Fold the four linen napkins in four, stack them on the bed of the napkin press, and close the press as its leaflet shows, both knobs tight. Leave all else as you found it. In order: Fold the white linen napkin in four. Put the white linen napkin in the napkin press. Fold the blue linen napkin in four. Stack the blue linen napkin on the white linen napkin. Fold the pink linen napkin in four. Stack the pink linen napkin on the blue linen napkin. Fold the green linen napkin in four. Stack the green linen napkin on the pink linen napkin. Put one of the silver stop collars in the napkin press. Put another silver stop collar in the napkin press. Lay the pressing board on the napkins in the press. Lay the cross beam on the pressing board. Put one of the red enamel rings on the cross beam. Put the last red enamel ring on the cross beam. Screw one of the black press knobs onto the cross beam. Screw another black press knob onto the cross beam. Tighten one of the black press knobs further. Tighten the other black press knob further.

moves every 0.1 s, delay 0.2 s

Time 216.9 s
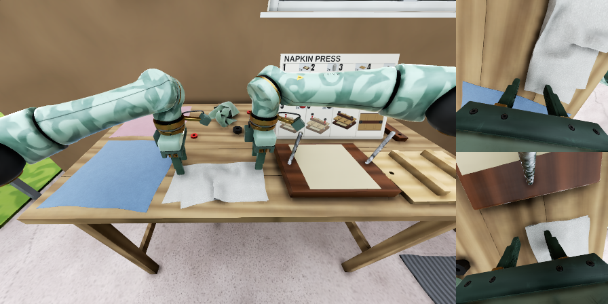C541 R519583336501600500504500400049e582519299 L463582331500600500509500400049e404538290 E497541

hold
hold
L502499494501500500497
R499500499 L504498488501501500488e498502499
R499500499499500500500 L506498482
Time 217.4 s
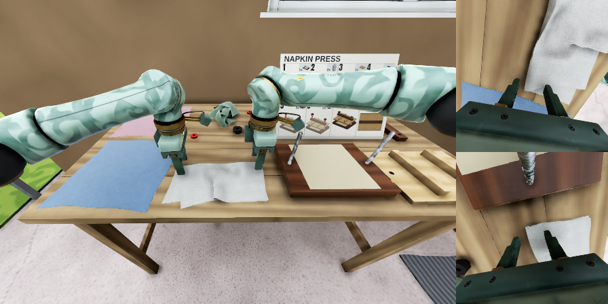C541 R519583336500600501504501400049e582519299 L464583330500600500509500400046e403538290 E497541

R500501499 L508499479500501500492
R500502499 L509498478
R500502499 L509498478499501500492
R500502498 L508499480499501500500
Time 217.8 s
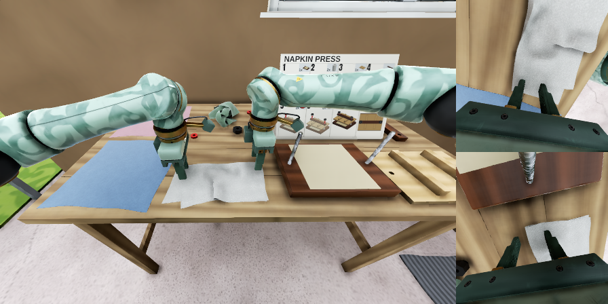C541 R519583336500600500504500400049e581520299 L467582322500600501508501400029e402537290 E497541

R500503498 L508500481500501500500
R500504498 L508504482
R500504498 L507509483
R500505498 L505511487
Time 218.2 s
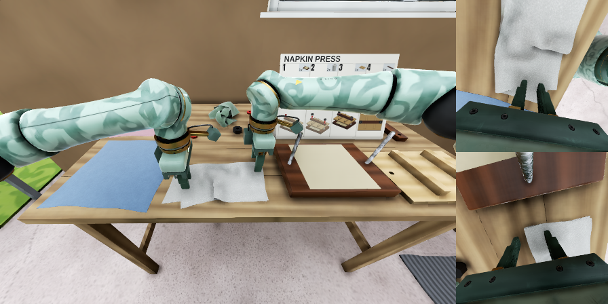C541 R519585335500600500504500400049e582521299 L471583313500600501507501400021e402536290 E497541

R500504499 L503509491
L502504495
R500500499 L501501498
hold
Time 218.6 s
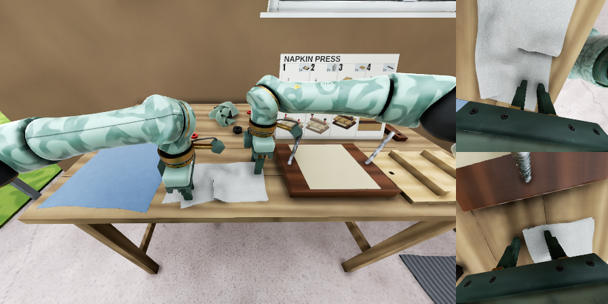C541 R519587335500600500504500400049e582522300 L473587309500600501506501400021e403538290 E497541

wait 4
L500500500
R500501499 L500501499
L500501499
R500501500 L500501499
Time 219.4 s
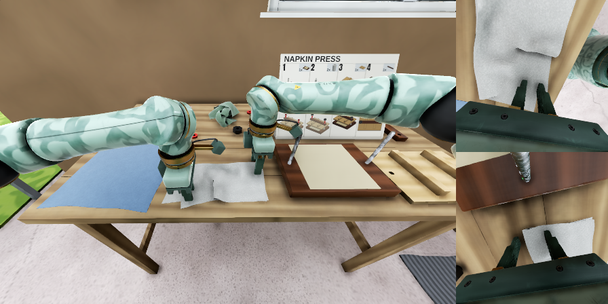C541 R519587335500600500504500400049e582522300 L473587309500600501506501400021e403539290 E497541

R500501500 L500501500
R500501499 L500501500500500500497
R500501499 L500501499500500500509
hold
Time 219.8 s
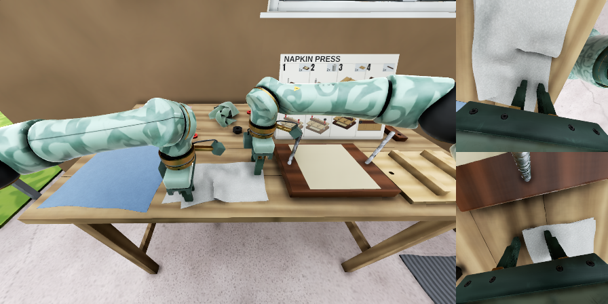C541 R519588335500600500504500400049e582522300 L473587309500600501507501400021e403539290 E497541

hold
hold
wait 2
L498501500
L496501500
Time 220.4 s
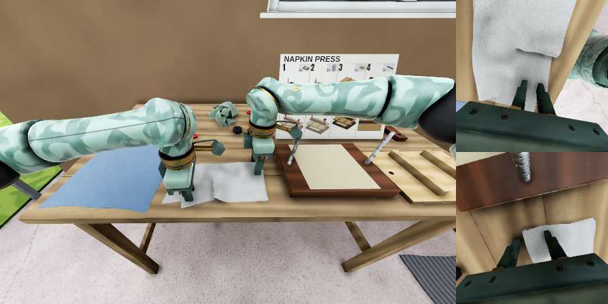C541 R519588335500600500504500400049e582522300 L473587309500600501507501400020e403539290 E497541

L494501500
L494501501
L494501501
L493501500
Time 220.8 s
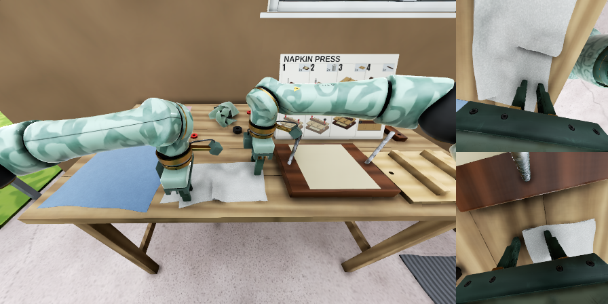C541 R519588335500600500504500400049e582522300 L471587310500600501507501400020e401539289 E497541

L493501500
L494501500
L494501500
L493501501
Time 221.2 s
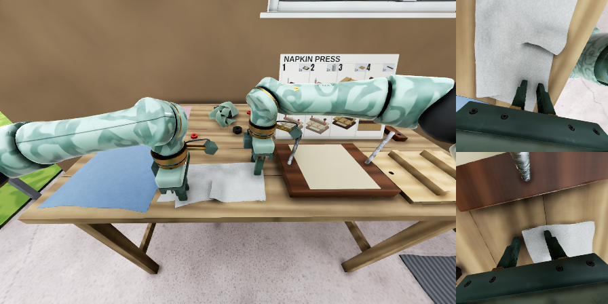C541 R519588335500600500504500400049e582522300 L468587310500600501507501400020e399539288 E497541

L493501501
L494501500
L494501500
L493501501
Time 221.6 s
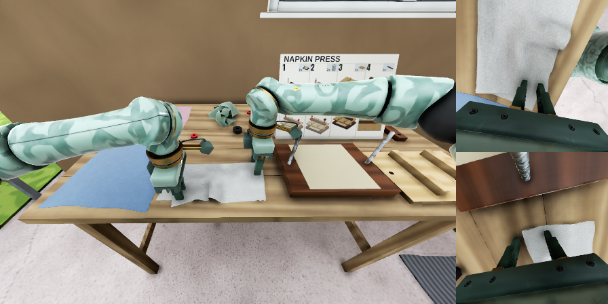C541 R519588335500600500504500400049e582522300 L466587310500600501507500400020e397539287 E497541

L493501501
L493501501
L493500501
L494501500
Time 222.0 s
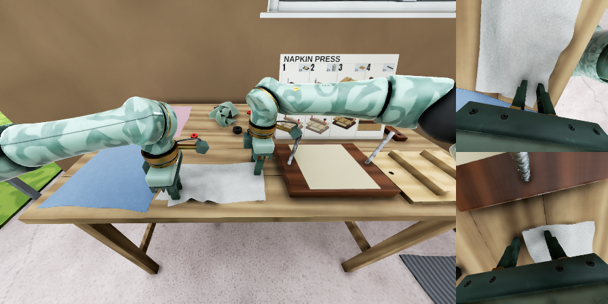C541 R519588335500600500504500400049e582522300 L463587311500600501507500400020e395540285 E497541

L495501500
hold
hold
hold
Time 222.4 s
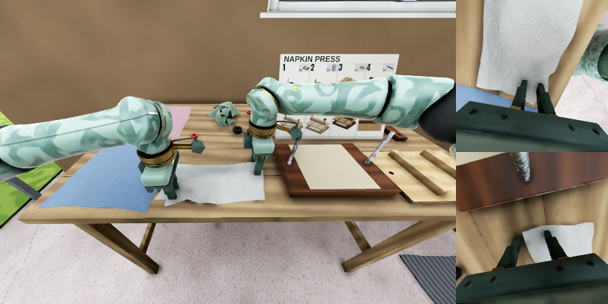C541 R519588335500600500504500400049e582522300 L461587311500600501506501400020e393540285 E497541

hold
L500494500
L500489501500500501507
L500487504
L501488507499500500507
L502491512
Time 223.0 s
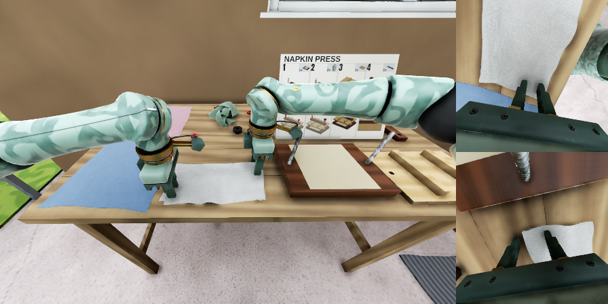C541 R519588335500600500504500400049e582522300 L461584311500600500506500400027e394537285 E497541

L502495519500500500508
L502498524
L502499526501499500506
L501499525
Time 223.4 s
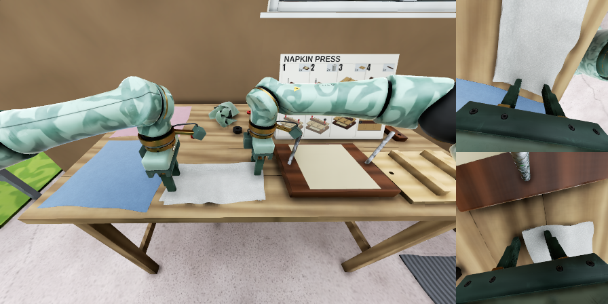C541 R519588335500600500504500400049e582522300 L462581318500600499507499400042e398536287 E497541

L501501522
L501504516
L501506510
L500505504
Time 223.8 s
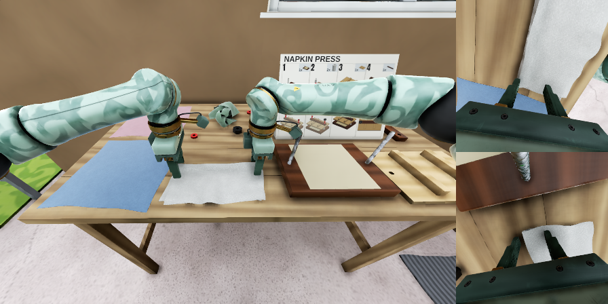C541 R519588335500600500504500400049e582522300 L462581328500600500507500400048e402536289 E497541

hold
L500499500
hold
hold
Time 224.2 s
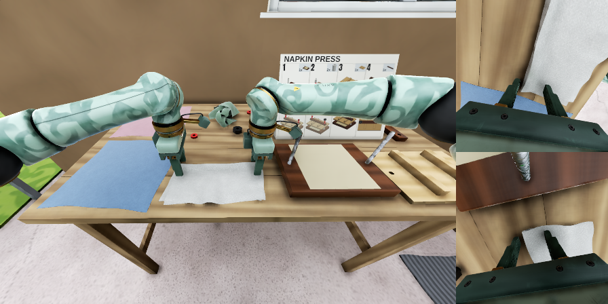C541 R519588335500600500504500400049e582522300 L462583331500600500507500400048e403538290 E497541

L500503500500501500500
L501505501500503500500
L501506502500503500500
L500506502500503500500
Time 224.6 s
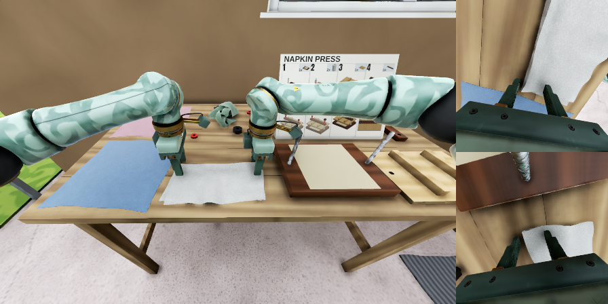C541 R519588335500600500504500400049e582522300 L462584331500600500506500400048e403539290 E497541

hold
hold
hold
R500502500 L500501499
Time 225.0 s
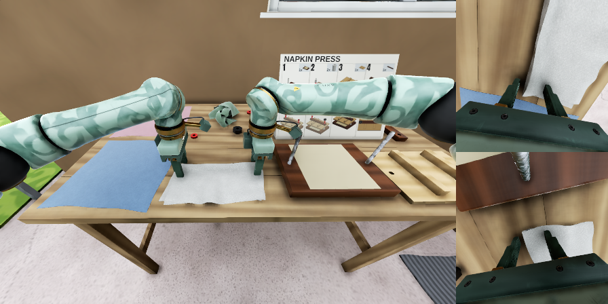C541 R519588335500600500504500400049e582522300 L463586332500600500503500400048e403540290 E497541

L500502499
L500503500
R500503500 L500503500
L500503500
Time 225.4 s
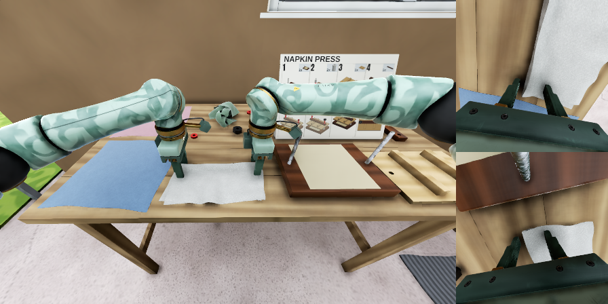C541 R519588335500600500504500400049e582522300 L463587332500600500503500400048e403541290 E497541

L500503500
hold
hold
hold
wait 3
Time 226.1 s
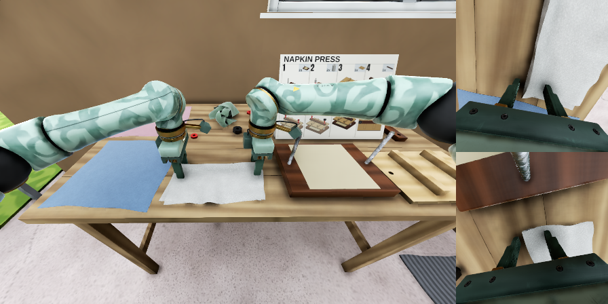C541 R519588335500600500504499400049e582522300 L463588332500600500503500400048e404541291 E497541

R500503500500500500494 L500503500500500500495
hold
L500503500
L500503500501500500500
R501503500501500500493 L500503500501500500492
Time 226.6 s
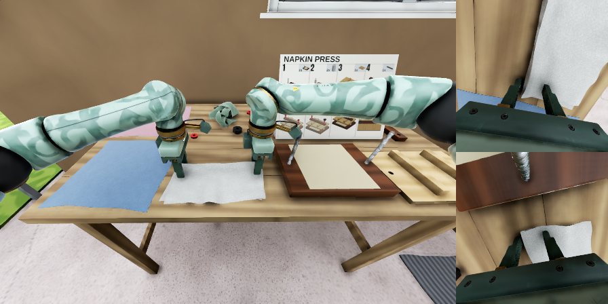C541 R519588335500600499504499400043e582522300 L463588332500600499503499400043e404541291 E497541

hold
hold
R500503501500500500497
hold
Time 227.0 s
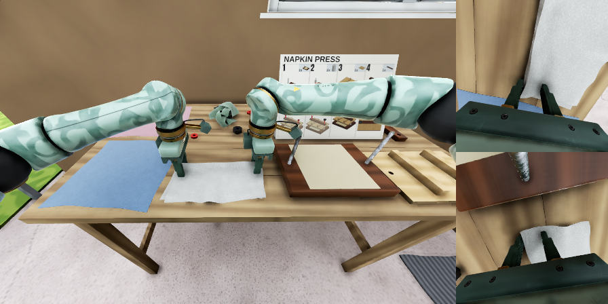C541 R519588335500600500504500400037e582522300 L463588332500600500503500400036e404541291 E497541

hold
R501503501501500500495 L500503500500500500493
hold
hold
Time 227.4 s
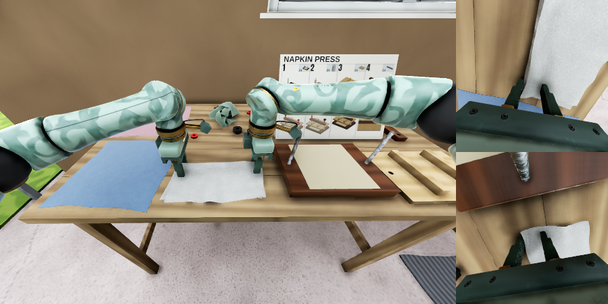C541 R519588335500600499504499400029e582522300 L463588332500600500503500400036e404541291 E497541

hold
R500503500500500500493 L500503501501500500493
hold
hold
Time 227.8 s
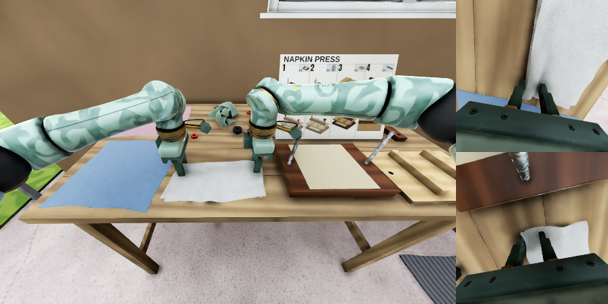C541 R519588335500600499504499400022e582522300 L463588332500600500503500400023e404541291 E497541

hold
R500503501500500500492 L499504500500500500492
hold
L499503500
hold
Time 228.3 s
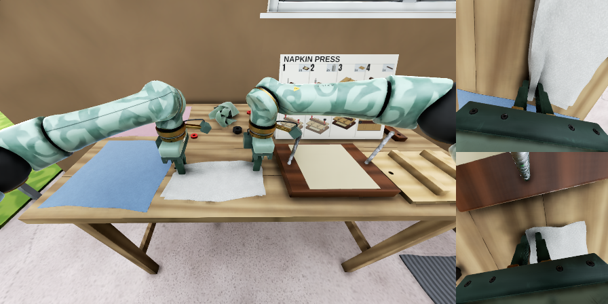C541 R519588335500600499504499400015e582522300 L463588332500600500503500400015e403541291 E497541

R501503500501499500492 L500503500500500500492
R500503500501499500492 L500504500500500500492
R500504499500500500495 L500504500500500500495
L499503500
R501503500
